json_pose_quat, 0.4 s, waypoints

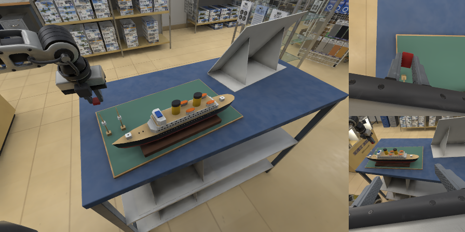R 339 -323 331, 55 74 -40, 82 -57 8, 110. L 447 360 114, 28 16 -95, 50 -87 0, 21. Base. Head 13 46. Camera 119 18 444, 68 16 -72, 22 -97 0
{"right": {"position": [0.339, -0.323, 0.331], "rotation": [0.224, -0.729, -0.409, -0.501], "gripper": 0.110}, "left": {"position": [0.447, 0.360, 0.114], "rotation": [0.043, -0.953, -0.253, -0.160], "gripper": 0.021}, "base": [0.000, 0.000, 0.000], "head": [0.226, 0.805]}

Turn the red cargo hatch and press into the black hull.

{"left": {"position": [0.431, 0.320, 0.142], "rotation": [0.013, -0.983, -0.077, -0.164], "gripper": 0.000}}
